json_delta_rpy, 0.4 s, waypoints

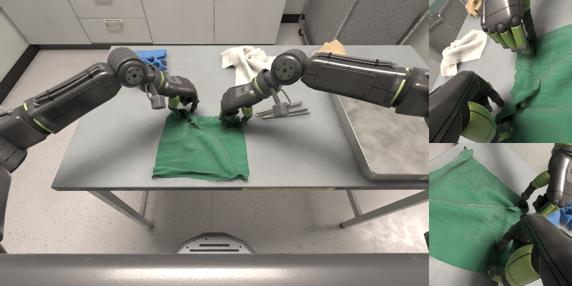R 464 -57 839, 1 1 -100, 9 100 1, 14, tips 15 26 124, 15 68 125, 6 43 74, -10 40 66, -21 39 60. L 504 86 843, 0 -1 -100, -53 85 -1, 15, tips 15 -26 124, 15 -67 125, 7 -44 74, -10 -40 66, -21 -39 59. Base. Head 0 58. Camera 92 0 1328, 53 0 -85, 0 -100 0

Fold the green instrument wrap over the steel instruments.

{"right": {"position": {"x": 0.1, "y": -0.1, "z": 0.3}, "grip": 0.07, "thumb": {"thumb_x": 0.0, "thumb_y": 6.2, "thumb_z": 0.0}, "index": {"index_x": 0.1, "index_y": -6.1, "index_z": 0.1}, "middle": {"middle_x": -0.1, "middle_y": 0.4, "middle_z": -0.8}, "ring": {"ring_x": -0.1, "ring_y": -0.1, "ring_z": -0.1}, "little": {"little_x": 0.3, "little_y": 0.0, "little_z": 0.1}}, "left": {"position": {"x": 0.0, "y": 0.0, "z": 0.3}, "rotation": {"roll": 0.1, "pitch": 0.0, "yaw": -0.5}, "grip": 0.07, "thumb": {"thumb_x": 0.0, "thumb_y": -6.2, "thumb_z": 0.0}, "index": {"index_x": 0.5, "index_y": 7.1, "index_z": 0.1}, "middle": {"middle_x": -0.1, "middle_y": 0.4, "middle_z": 0.9}, "ring": {"ring_x": -0.1, "ring_y": -0.3, "ring_z": -0.1}, "little": {"little_x": 0.5, "little_y": -0.1, "little_z": -0.4}}, "base": {"forward": -0.1, "left": -0.3, "turn_left": 0.0}}
